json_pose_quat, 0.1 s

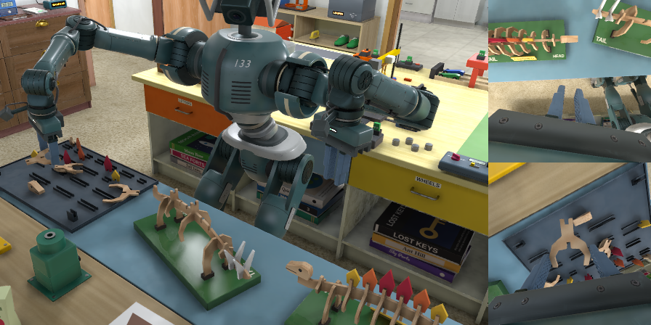R 526 -288 148, -3 -12 -99, -24 -96 12, 70. L 371 469 282, 0 -2 -100, -29 -96 1, 19. Base. Camera 1121 774 745, -72 -50 -49, -58 81 3
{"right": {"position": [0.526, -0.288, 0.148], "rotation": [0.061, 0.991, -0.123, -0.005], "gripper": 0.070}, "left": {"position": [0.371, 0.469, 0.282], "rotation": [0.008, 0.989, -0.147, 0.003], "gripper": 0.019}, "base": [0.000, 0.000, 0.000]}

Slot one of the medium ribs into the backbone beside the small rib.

{"right": {"position": [0.526, -0.286, 0.202], "rotation": [0.059, 0.992, -0.114, -0.006], "gripper": 0.060}, "left": {"position": [0.375, 0.435, 0.293], "rotation": [0.044, 0.990, -0.131, 0.010]}}
